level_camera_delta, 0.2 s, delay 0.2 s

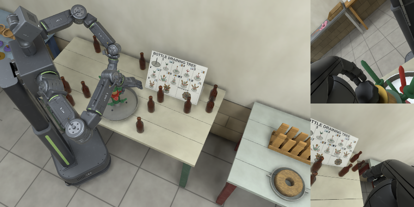R -147 1198 869, 0 100 0, 88 0 47, 81, tips 13 -10 103, 18 89 104, 3 90 105, -11 90 102, -24 88 86. L -309 1419 1117, 0 100 2, 30 -2 95, 48, tips 12 -9 105, 20 -70 106, 5 -70 106, -8 -35 51, -18 -33 47. Base. Camera 1727, -1 84 54, 100 1 0

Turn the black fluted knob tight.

R500500500500500500500 L500498498498395499500t500500500i500500500m500500500r500500503l501501502 B500500500
